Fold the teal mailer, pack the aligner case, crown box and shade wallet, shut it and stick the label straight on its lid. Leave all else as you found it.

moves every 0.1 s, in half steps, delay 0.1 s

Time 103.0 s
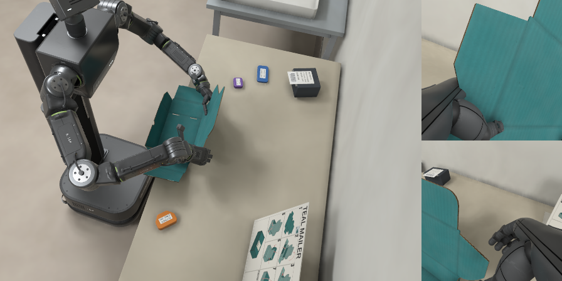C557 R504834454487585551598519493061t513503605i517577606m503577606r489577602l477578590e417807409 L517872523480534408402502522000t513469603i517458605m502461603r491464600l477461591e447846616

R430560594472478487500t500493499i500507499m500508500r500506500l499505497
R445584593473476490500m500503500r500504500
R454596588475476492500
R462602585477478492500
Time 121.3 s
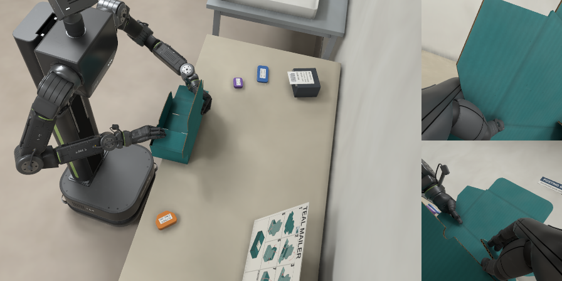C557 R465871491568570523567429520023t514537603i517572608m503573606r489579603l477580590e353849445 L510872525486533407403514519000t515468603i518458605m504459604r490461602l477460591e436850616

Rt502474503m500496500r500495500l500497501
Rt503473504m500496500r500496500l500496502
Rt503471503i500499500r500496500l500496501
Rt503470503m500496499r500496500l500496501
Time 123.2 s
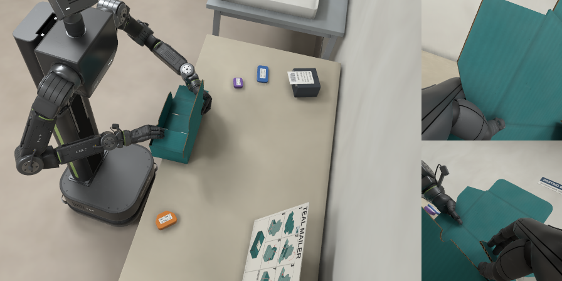C557 R465870492568570523567429520025t515530605i517570608m503565606r489567603l477568592e353849445 L510871525486534407403514519000t517467603i518458605m502459604r490461602l477460591e437850616

Ri500497500
Rm500500501 Lr500504497
hold
Ri500497501
Rm501500500
Rt502466501i500497500
Ri500497500m500501500
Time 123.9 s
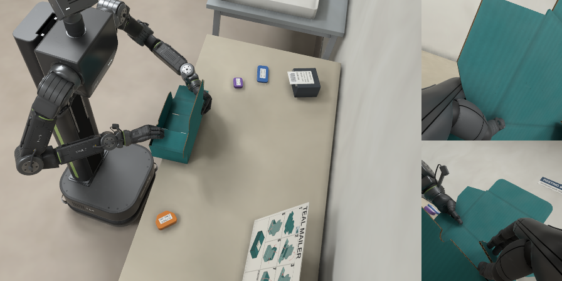C557 R465870492568570523567429520024t515530604i517569608m503565607r489567603l477568592e353848445 L510871525486534407403514519000t517467602i518458605m502459604r489460602l477460591e437850616

Ri500497500
hold
Rt502472499
Rt501476498
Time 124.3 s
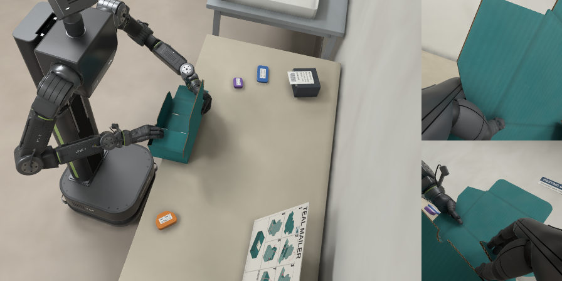C557 R464870492567570523567429520032t516523607i517569608m504566607r489567603l477568592e353848445 L510871525486534407403514519000t517467602i518458605m502459604r489460602l477460591e437850616

Rt501478498
Rt500479498i500496499
Rt499478499
hold
Rt498477501i500496500
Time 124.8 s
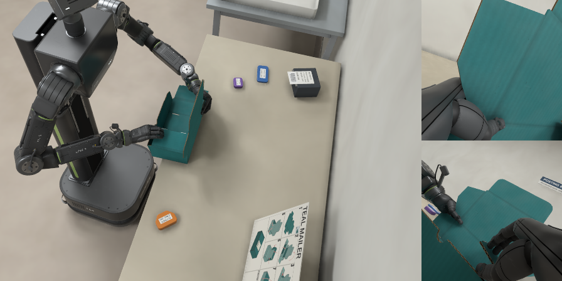C557 R464870492567570523567429520027t517527605i516568608m503566607r489567603l477568592e353848445 L510871525486534407403514519000t517467602i518458605m502459604r489460602l477460591e437850616

Rm500500499
Rt497476501
Rt497477501
Rt497478501
Rt497479501
Rt497480501i501495500
Rt497481502i501495501
Rt497482502
hold
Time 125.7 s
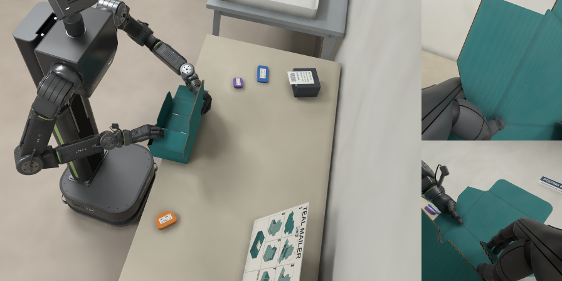C557 R464870492567570523567429520027t516528605i517568608m503566606r489567603l477568592e353848445 L510871525486534407403514519000t517467602i518458605m502459604r489460602l477460591e437850616

Rt497483501
hold
hold
hold
Ri500496499
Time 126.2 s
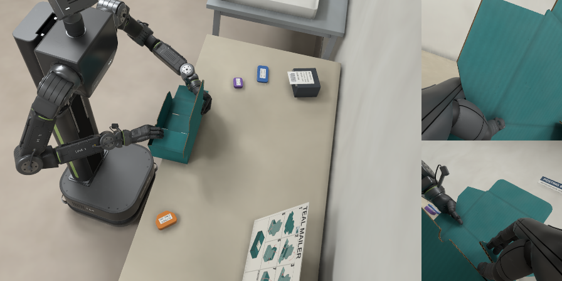C557 R464870492567570523567429520025t515529605i517567609m503566606r489567603l477568592e353848445 L510872525486534407403514519000t517467602i518458605m502459604r489460602l477460591e437850616

Rt496482501
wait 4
Rt497482502
hold
hold
hold
Rt497483501
Rt497483502i499497501
Rt497483502
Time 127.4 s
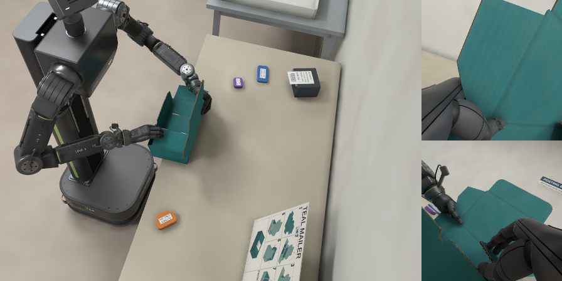C557 R464870492567570523567429520024t515530604i517567608m503566606r489567603l477568592e353848445 L510872525486534407403514519000t517467602i518458605m502459604r489460602l477460591e436850616

Rt497483502
Ri500497500
Rt498484502
hold
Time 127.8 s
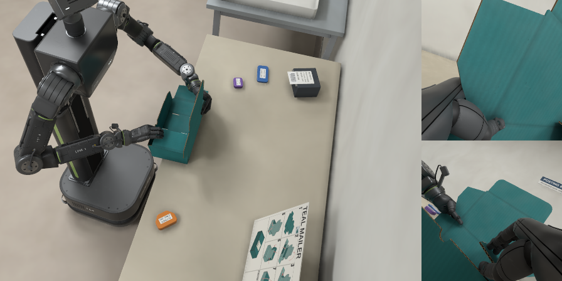C557 R464870492567570523567429520022t515531604i516566609m503566606r489567603l477568592e353848445 L510872525486534407403514519000t517467602i518458605m502459604r489460602l477460591e436850616

Ri501499499
Rt498484502i501500499
Ri501500498
Rt498485502i500501498
Ri500501498
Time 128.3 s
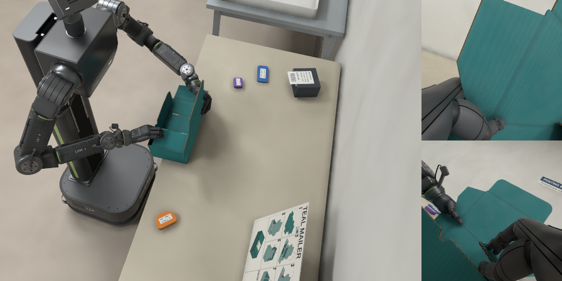C557 R464870492567570523567429520022t515531604i517566609m503566606r489567603l477568592e353848445 L510872525486534407403514519000t517467602i518458605m502459604r489460602l477460591e436850616

hold
Rt498485502
hold
Ri500498501m500500501
Rt498485502i500497501
Ri500497501
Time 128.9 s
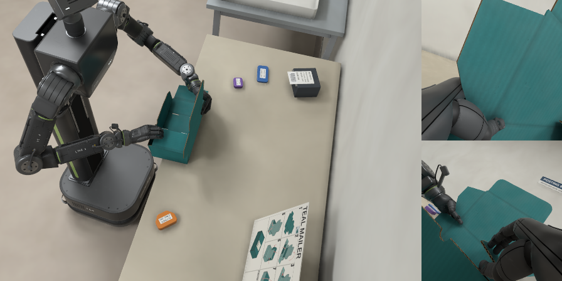C557 R464870492567570523567429520023t515532603i517569607m503566606r489567603l477568592e353848445 L510872525486534407403514519000t517467602i518458605m502459604r489460602l477460591e436850616

Rt498486503i500497501m500499500
hold
hold
Ri500497500
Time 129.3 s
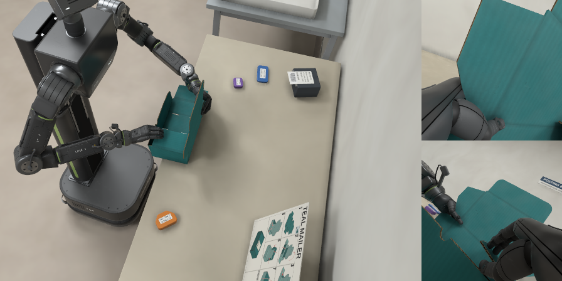C557 R464870492567570523567429520022t515533604i517568608m503566607r489567603l477568592e353848445 L510872525486534407403514519000t517467602i518458605m502459604r489460602l477460591e436850616

hold
Ri500497500
hold
hold
Rt499485502
Ri500496500
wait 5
Rt499484502
hold
R506508499501498504500t499485503i500496500r500499500e515498480
R511498498503494517500t499484502i500497500m500501499r500500499l500501500
R513488496503490531500t500485503i500496500
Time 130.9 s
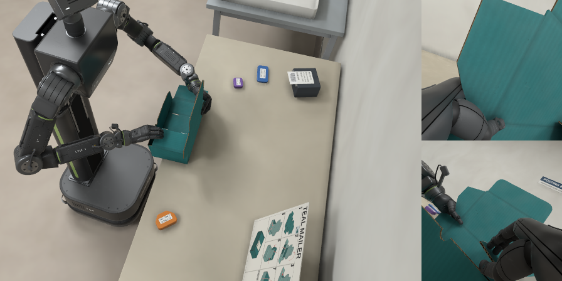C557 R464870492567571523568429520022t515532603i517567608m503566606r489567603l477568592e353848444 L510872525486534407403514519000t517467602i518458605m502459604r489460602l477460591e436850616

R513480492504488541500t500487501i501498500m500501500r500501500
R507478491503488543500t500493501
R500480490504490537500t499498500i501509500m500503501r500504500l500503500
R491486493506494529500t499512500i500502498m500493500r500493500l499494500
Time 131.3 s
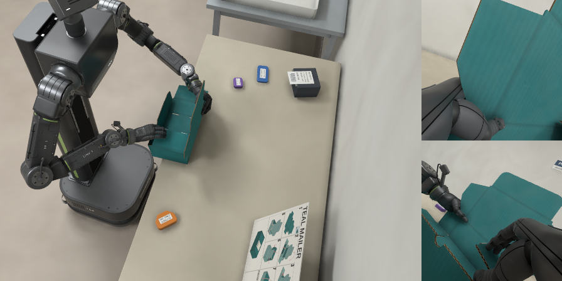C557 R466868491551581529578442523035t515518606i517564608m503567606r489567602l477569592e367842426 L510872525486534407403514519000t517467602i518458605m502459604r489460601l477460591e436850616

R487490492507496521500t499507499i500506498m500498499r500498500l500498500
R487492494507496517500t500500499i500508499m500503499r500503500l500503500
R487492494508496515500t499485499i500516499m500513499r500512500l501509500
R488492496508498515500t499495500i500506500m500501500r500499500l500499500
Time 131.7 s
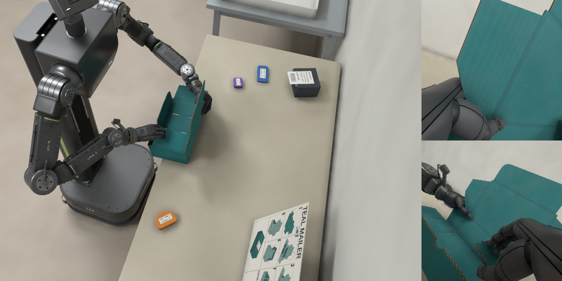C557 R464866490538586533585453523032t514525605i518572607m503566606r489566602l477568592e373835418 L510872525486534407403514519000t517467602i518458606m502459604r489460601l477460591e437850616

R488496496506498513500t499493500i500505499m500503500r500501500l500501500
R490498498505500509500t500492500i500505499m500502500r500502500l500503499
R488500498t500483499i500507498m500510499r500511500l500510497
R488502500t500490499i500506498m500504499r500504500l500501500
